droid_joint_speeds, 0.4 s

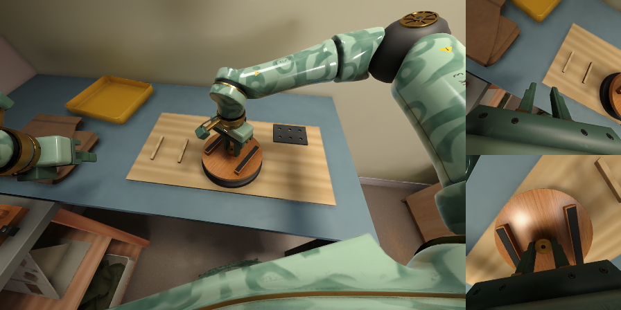R joints 106 24 -110 102 -113 86 -75, 468 -87 78, 0 -1 -100, 80 59 -1, 30. L joints 129 70 -122 138 88 -79 -89, 451 272 175, 49 -4 -87, -9 -100 0, 29. Torso joints 278. Camera 161 -17 501, 55 -13 -82, -23 -97 0

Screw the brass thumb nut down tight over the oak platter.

[-0.07, 0.02, 0.09, 0.01, -0.12, 0.10, 1.00, 0.75, 0.00, 0.00, 0.00, 0.00, 0.00, 0.00, 0.00, 0.74, 0.000]
